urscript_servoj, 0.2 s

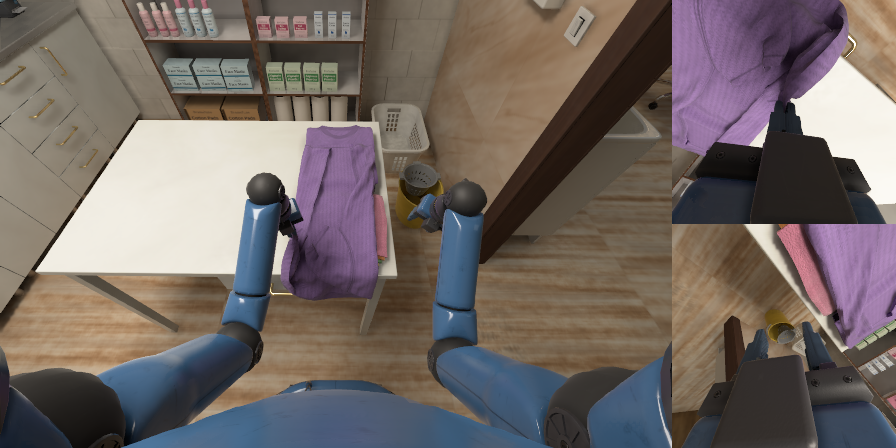R joints 7 12 114 9 -103 -153, 560 -240 941, 41 10 -91, 45 85 29, 51. L joints -9 17 105 4 -111 -147, 546 128 916, 19 -9 -98, -36 92 -15, 4. Torso joints 667. Base. Head 0 55. Camera 102 0 1582, 57 0 -82, 0 -100 0
servoj([0.1194, 0.2176, 1.9895, 0.1509, -1.7949, -2.6625]) # right
rq_move(117) # right
servoj([-0.1600, 0.2962, 1.8409, 0.0614, -1.9333, -2.5733]) # left
rq_move(245) # left
set_torso([0.667])
set_base([0.000, 0.000, 0.0000])
set_head([-0.0024, 0.9595])

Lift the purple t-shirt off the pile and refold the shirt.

servoj([-0.2116, 0.2861, 1.8659, 0.0615, -1.9233, -2.5083]) # left
